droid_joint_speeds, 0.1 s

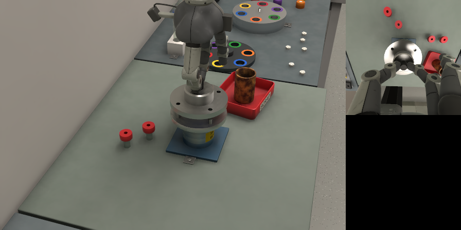R joints -9 14 -23 104 -14 74 53, 547 -95 175, 0 0 -100, -1 -100 0, 13, tips 0 -18 175, 30 99 175, 0 18 177, -30 96 176. Torso joints 665. Camera 325 706 711, 26 -75 -61, -95 -31 -2

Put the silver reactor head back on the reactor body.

[0.01, 0.03, 0.00, 0.00, 0.02, -0.03, 0.00, 1.00, 0.000, 0.000, 0.000, 0.000, 0.000, 0.000, 0.000, 0.000, 0.000, 0.000, 0.000, 0.000, 0.000]
